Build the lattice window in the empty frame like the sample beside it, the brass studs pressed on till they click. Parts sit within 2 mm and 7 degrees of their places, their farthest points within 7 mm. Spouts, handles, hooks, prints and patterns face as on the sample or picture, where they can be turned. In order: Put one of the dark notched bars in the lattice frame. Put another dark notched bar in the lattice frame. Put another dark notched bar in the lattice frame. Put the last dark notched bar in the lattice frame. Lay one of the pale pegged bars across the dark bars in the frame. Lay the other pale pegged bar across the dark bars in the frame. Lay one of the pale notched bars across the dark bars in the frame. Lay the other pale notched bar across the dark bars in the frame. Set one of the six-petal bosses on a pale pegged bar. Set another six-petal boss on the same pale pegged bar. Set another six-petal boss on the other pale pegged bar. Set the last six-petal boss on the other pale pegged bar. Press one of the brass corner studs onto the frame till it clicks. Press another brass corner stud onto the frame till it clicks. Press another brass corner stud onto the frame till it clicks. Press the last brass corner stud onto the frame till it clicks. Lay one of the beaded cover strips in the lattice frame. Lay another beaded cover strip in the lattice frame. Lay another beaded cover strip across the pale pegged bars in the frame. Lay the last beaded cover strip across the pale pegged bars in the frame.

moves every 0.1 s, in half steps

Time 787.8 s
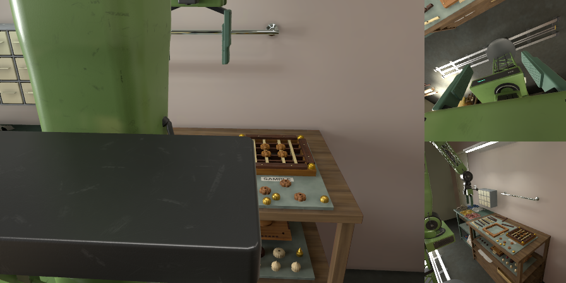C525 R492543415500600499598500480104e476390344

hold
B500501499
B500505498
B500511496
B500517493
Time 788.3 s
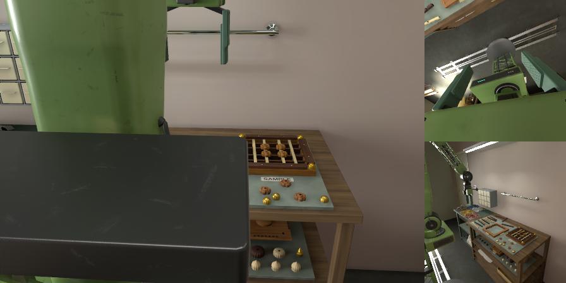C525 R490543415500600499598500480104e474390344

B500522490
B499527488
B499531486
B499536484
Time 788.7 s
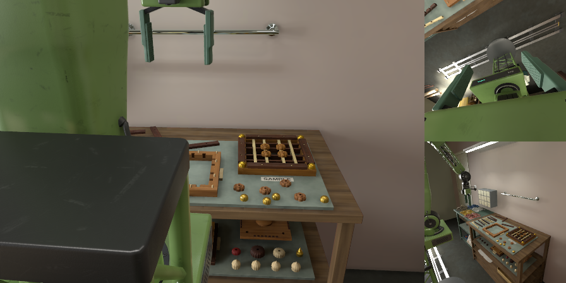C525 R482543415500600499597500476104e464390345

B498541482
B497546480
B496551479
B495555477
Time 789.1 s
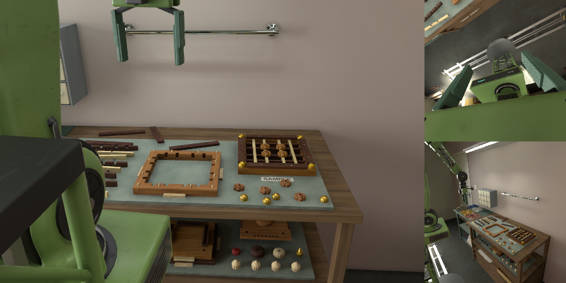C525 R469543415500600499596500471104e446390345

B494558475
B493561473
B491564472
B488567472
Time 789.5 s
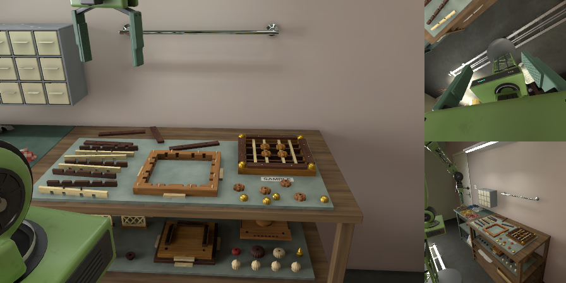C525 R450543415500600499593500463104e422390347

B487569471
B486570470
B483571469
B481572468
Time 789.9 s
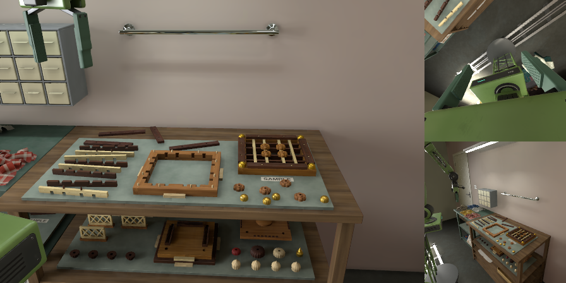C525 R427543413500600499589500455104e394390348

B480573468
B478572469
B476571469
B475570469
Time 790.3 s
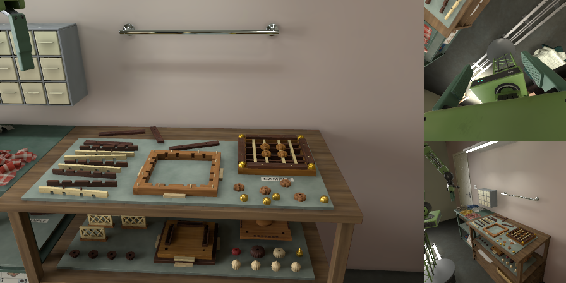C525 R403543411500600500585500447104e364390349

B474568469
B473566470
B472563471
B472560472
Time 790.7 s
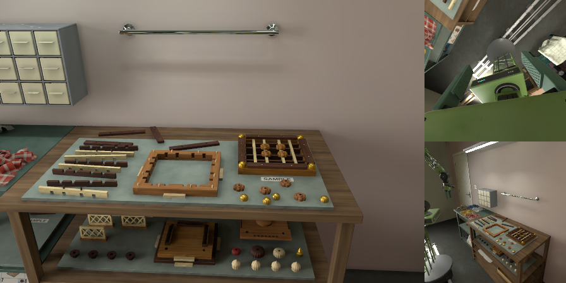C525 R380543408500600500580500440104e335390350

B472557473
B472553474
B473549476
B474546477
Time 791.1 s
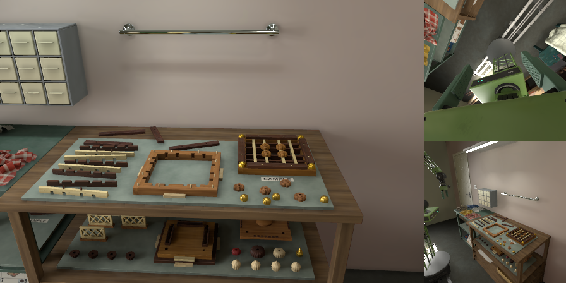C525 R360543405500600500575500434104e310390351

B475542479
B477537481
B479533483
B481529485
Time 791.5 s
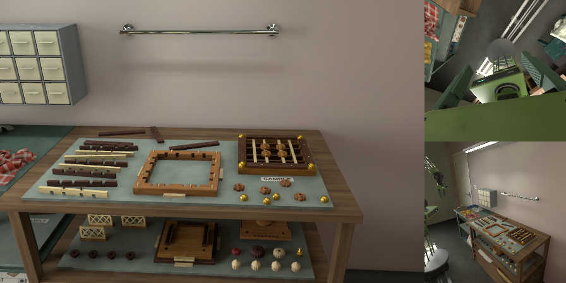C525 R345543402500600500571500429104e292390351

B484524487
B487519490
B489515492
B492511494
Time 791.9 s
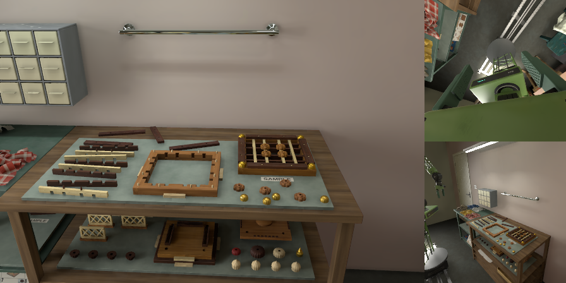C525 R336543401500600500568500427104e282390351

B495507496
hold
hold
hold
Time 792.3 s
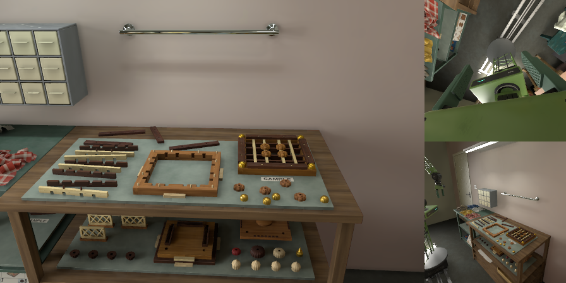C525 R335543400500600500568500427104e280390351

hold
hold
R507512512500502500500
R515530525500506500500
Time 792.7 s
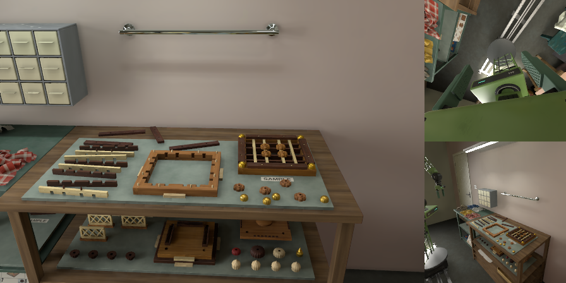C525 R335545402500600500567500426104e282390353

R527550541500510500500
R533562551500512500500
R538572560500514500500
R540576565500516500500
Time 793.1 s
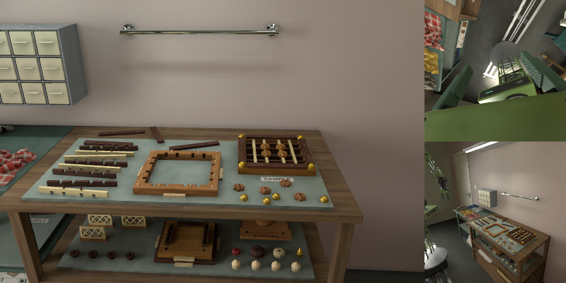C525 R343558413499600499560500420104e299394370

R542578566500516500500
R542578566501516498500
R542578566503516499500
R540576565503514499500
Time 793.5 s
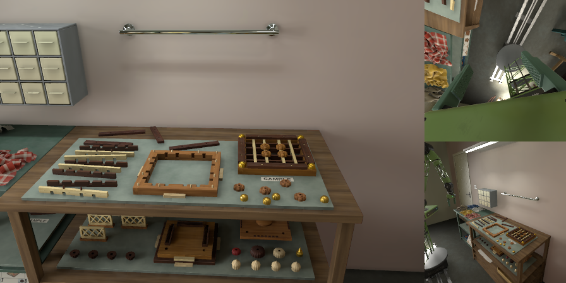C525 R352575427499600500550500413104e319404393

R542576566501514498500
R542578566500516500500
R542578566500516500500
R540576565501516498500
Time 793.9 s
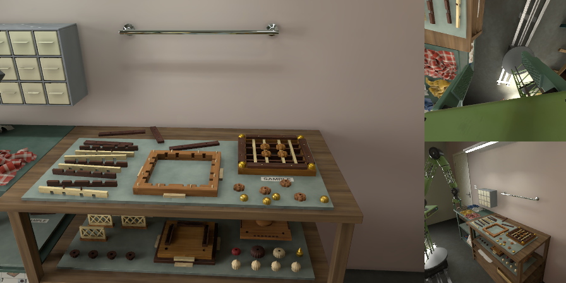C525 R361592441499600499539499408104e335417413

R539576567503516499500
R540576565503516499500
R543578564501516498500
R542578566501514498500
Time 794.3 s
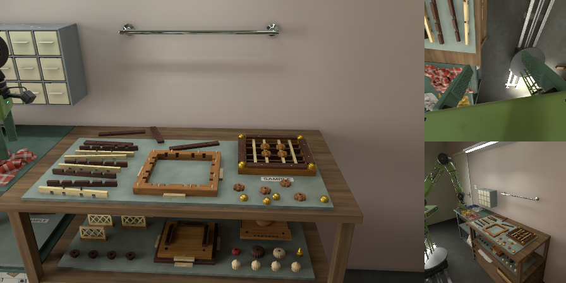C525 R369609456500600499528499404104e347432430

R542578566500514500500
R541576563500516500500
R537572562503516499500
R534564556503512499500
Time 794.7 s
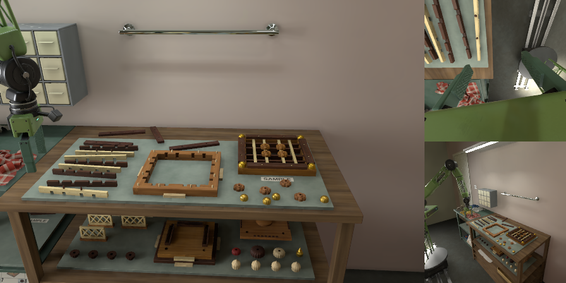C525 R378625469500600500517500401104e356449443

R526550543501510498500
R519534531500506500500
R510516516
hold
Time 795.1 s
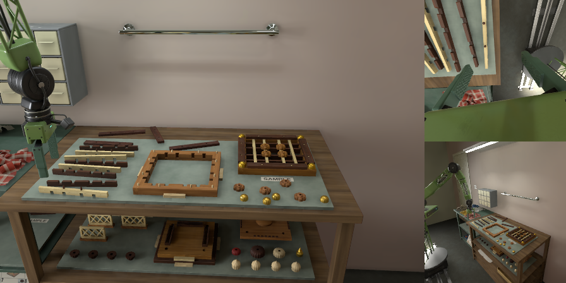C525 R381631475499600500513500401104e360457449

hold
hold
R509500513501504498460
R523502531501508498460
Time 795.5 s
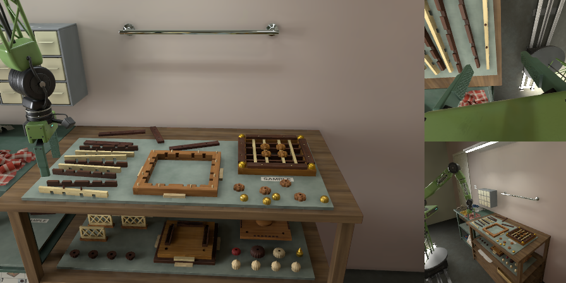C525 R383631476500600500511500401097e360457449

R539506554500514500460
R550514568500518500460
R548532567500516500460
R538550555500514500460
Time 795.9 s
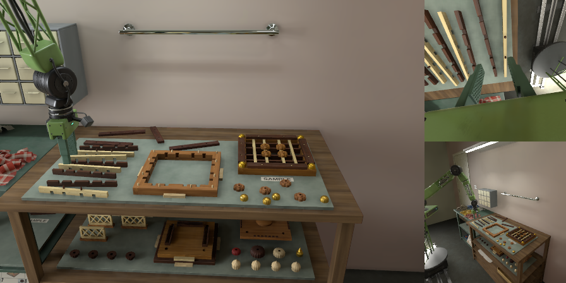C525 R392636490500600500500500400041e363464454

R524568533501508498472
R509576513
R501566503
R500546500
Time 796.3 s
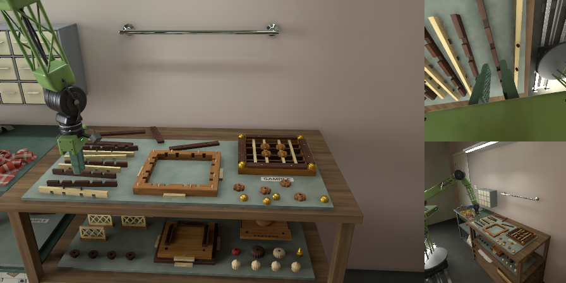C525 R394650493500600500498500400021e368478461

R498522499
hold
hold
hold
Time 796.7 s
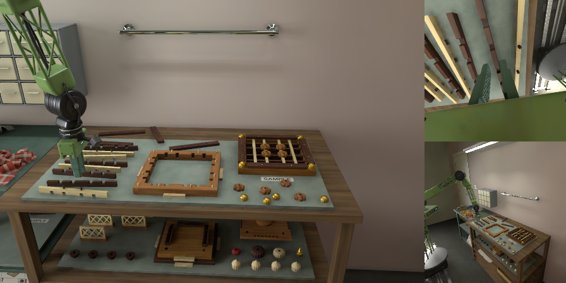C525 R394652493501600500498500400021e369480462

R503516499
R503530499
R502538501
R500534500
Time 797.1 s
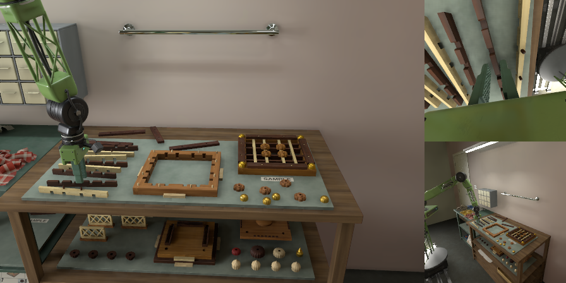C525 R395658492501600500498500400021e370484463

R500530500
R500526500
R500516500
hold
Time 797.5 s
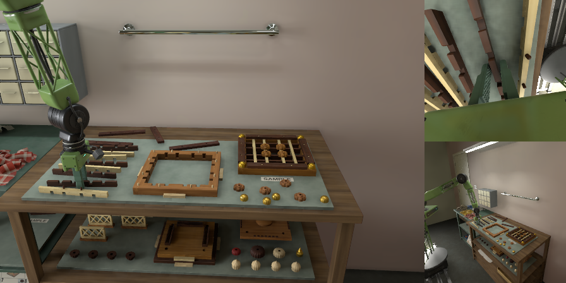C525 R395662493501600500498500400021e372489465

hold
R500500500500502500480
R500500500
hold
hold
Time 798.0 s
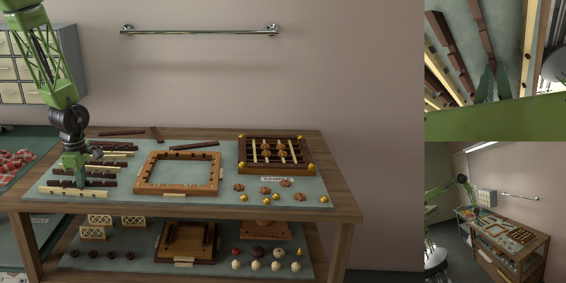C525 R395662492501600500497500400009e372489465

hold
hold
hold
hold
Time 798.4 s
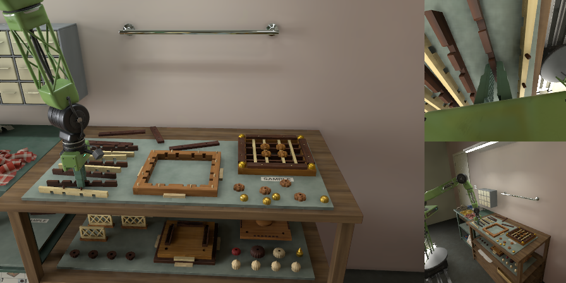C525 R395662492501600500497500400008e372489465

R500484500
R502466501
R509450500
R524446500501500503500
